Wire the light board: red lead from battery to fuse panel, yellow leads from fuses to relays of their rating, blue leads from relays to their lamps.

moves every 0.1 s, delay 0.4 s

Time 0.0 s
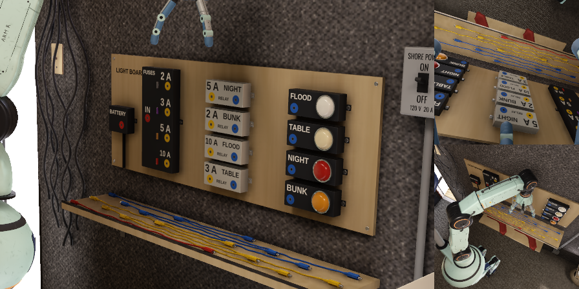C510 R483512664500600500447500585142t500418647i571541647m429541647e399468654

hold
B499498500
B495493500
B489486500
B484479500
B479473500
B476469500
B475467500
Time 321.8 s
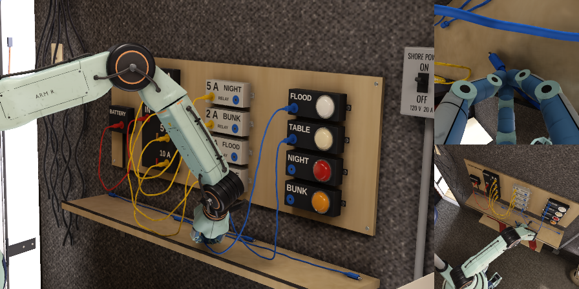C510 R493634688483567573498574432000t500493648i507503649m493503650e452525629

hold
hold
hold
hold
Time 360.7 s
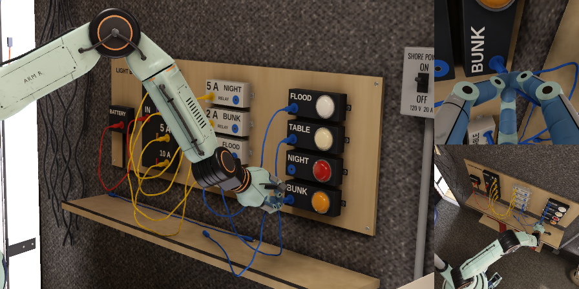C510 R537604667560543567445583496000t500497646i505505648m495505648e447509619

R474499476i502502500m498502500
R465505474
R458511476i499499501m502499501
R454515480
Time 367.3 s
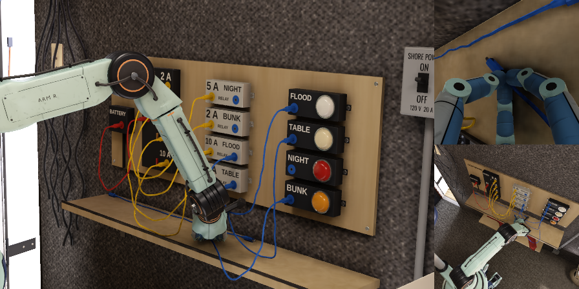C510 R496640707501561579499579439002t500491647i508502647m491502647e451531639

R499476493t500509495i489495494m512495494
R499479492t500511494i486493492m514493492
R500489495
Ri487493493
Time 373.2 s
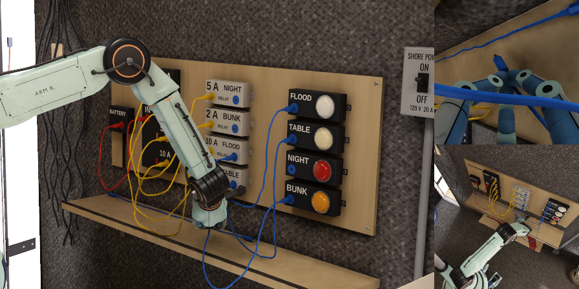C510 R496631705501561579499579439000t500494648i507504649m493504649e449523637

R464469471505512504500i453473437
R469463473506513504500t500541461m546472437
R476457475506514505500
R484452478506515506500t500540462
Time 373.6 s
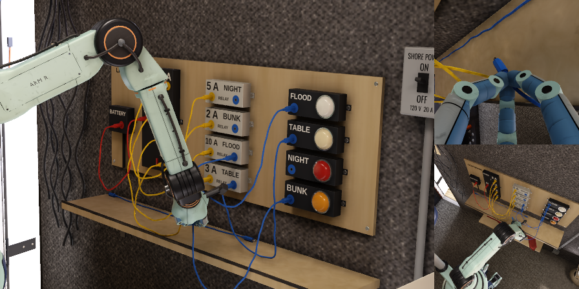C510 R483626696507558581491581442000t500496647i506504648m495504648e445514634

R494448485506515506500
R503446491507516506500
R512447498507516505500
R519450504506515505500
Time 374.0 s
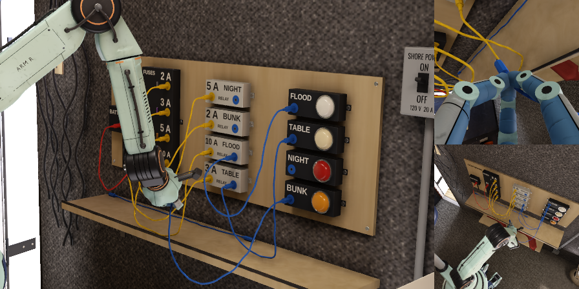C510 R472609684520552583474584453000t500497647i506504648m495505648e435496627

R526454511505514505500
R532459517505513504500
R534469522505511503500
R533478523504509502500
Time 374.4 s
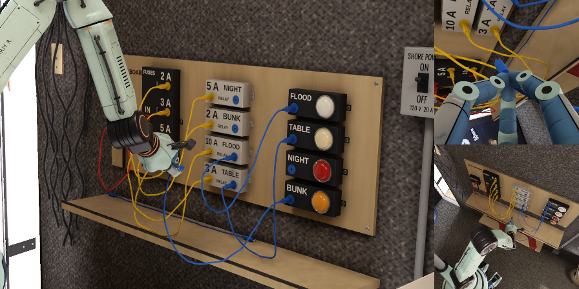C510 R475586681536547581458585469000t500497647i506504648m495505648e418480622

R527487522503507502500
R521493519502505501500
R512497510
R504499503
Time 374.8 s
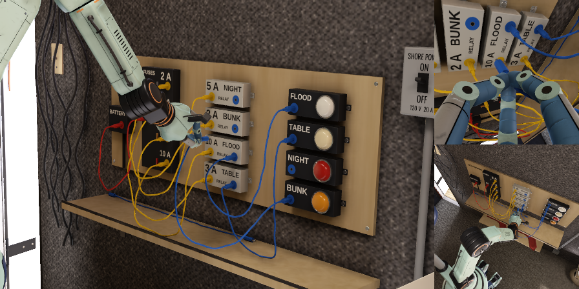C510 R488570689547544577448584483000t500497647i506504648m495505648e409475621

R500500500500500500500
hold
hold
hold
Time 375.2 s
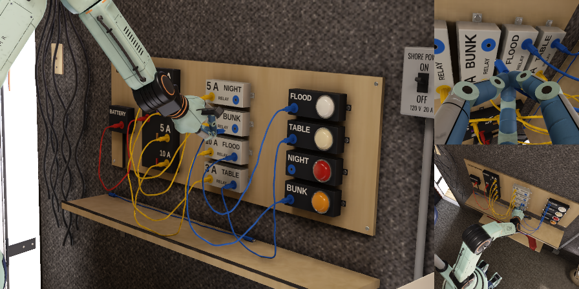C510 R496567695550543575446584488000t500497647i506504648m495505648e411477624

hold
hold
hold
hold
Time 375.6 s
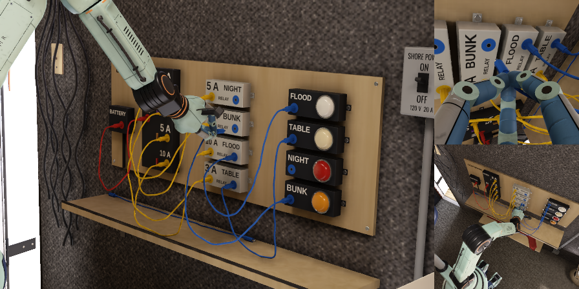C510 R496567695550543575446583488000t500497647i506504648m495505648e411477624

hold
hold
hold
hold
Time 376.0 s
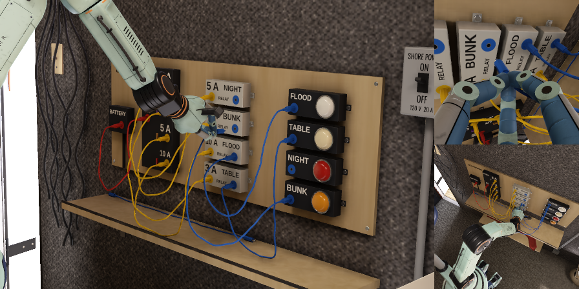C510 R496567695550543575446583488000t500497647i506504648m495505648e411477624

hold
hold
hold
hold
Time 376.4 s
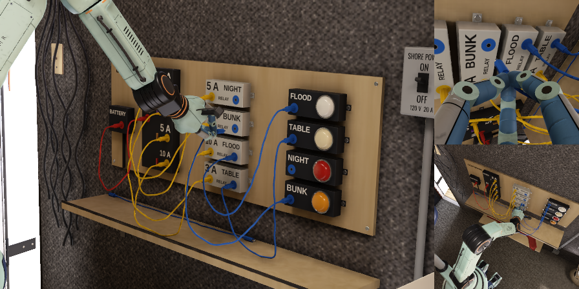C510 R496567695550543575446583488000t500497647i506504648m495505648e411477624

hold
hold
hold
R506499505501506498500
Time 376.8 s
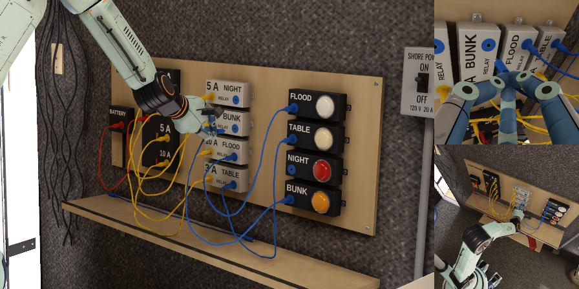C510 R496567695550543575446583488000t500497647i506504648m495505648e411477624

R511498510502510497500
R510500510502508498500
R508500507
R505500504
R503500503
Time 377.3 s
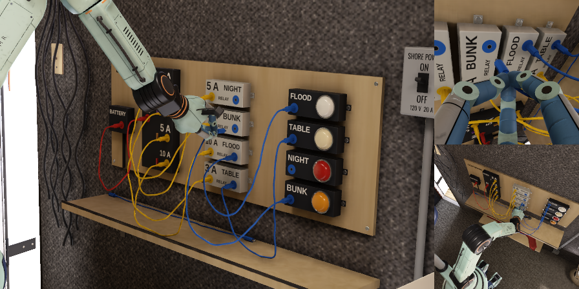C510 R497567696553542574447584491000t500497647i506504648m495505648e411477625

R502500502
R502500502
hold
R502499502
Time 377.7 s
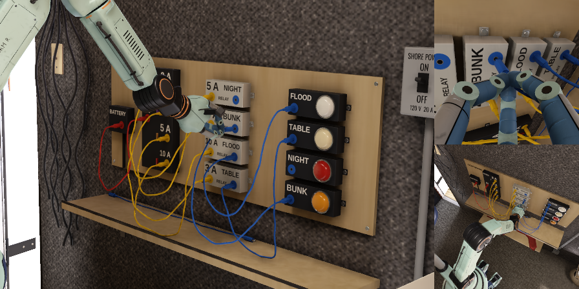C510 R501567699559540570448585496000t500497647i506504648m495505648e412478627

hold
hold
hold
hold
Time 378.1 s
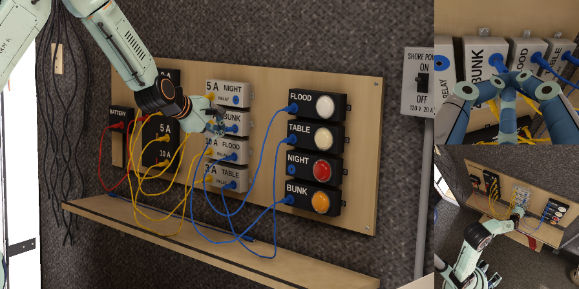C510 R501567700559540570448585496000t500497647i506504648m495505648e413479628

hold
R504500504
R507500506
R509500508
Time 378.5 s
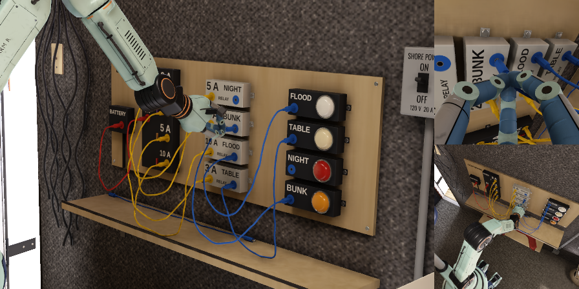C510 R501567700559540570448585496000t500497647i506504648m495505648e413479628

R509500509
R510501509t500539463
R509500508
R510500508
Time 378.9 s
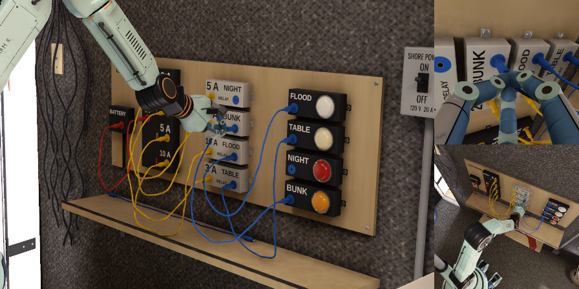C510 R502567701559540570448585496000t500498646i506505648m496506648e413479628

R509500507
R505501504
R501501501
R500501499
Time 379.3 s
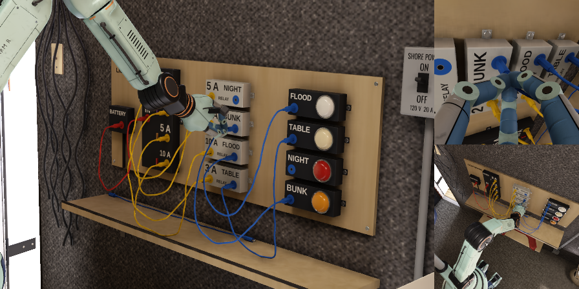C510 R503567702558540570447585495000t500498646i506505648m496506648e414480629

R499501498
R498500498
R499500498t500538466i455472442m544471442
Ri454472441m544471441
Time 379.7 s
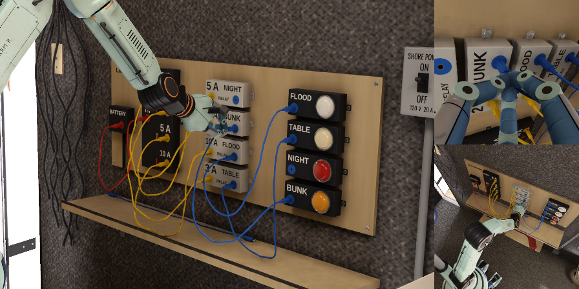C510 R503567701559540571447585495000t500498646i506505648m496506648e414479628

Rt500539463i454472437m545471437
hold
Rt500539464i454472439m545471439
R499500499t500529475i461477457m538475457
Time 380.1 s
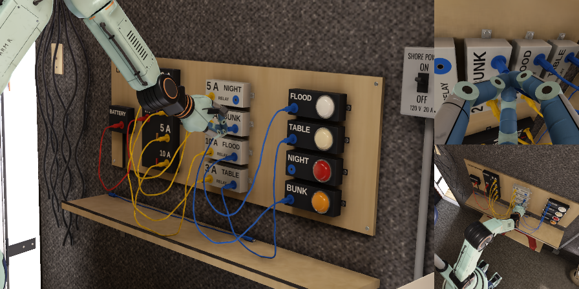C510 R502567701559540570448585496000t500498646i506504648m496506648e413479628

R500500500t500507492i484490485m515489485
R499500499t500490499i505502497m494501497
R497499496t500489501i508504499m491503499
R491496489i508505500m491504500
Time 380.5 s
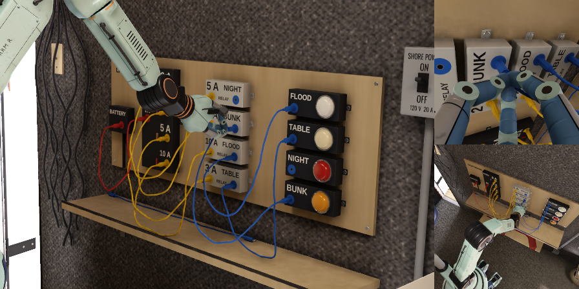C510 R502567701559539570448585496000t500498646i506504648m496505648e413479628

R483495481499500501500
R475499476497502506500t500498500i502501500m498501500
R469507472494505511500i499500500
R466514471491507515500
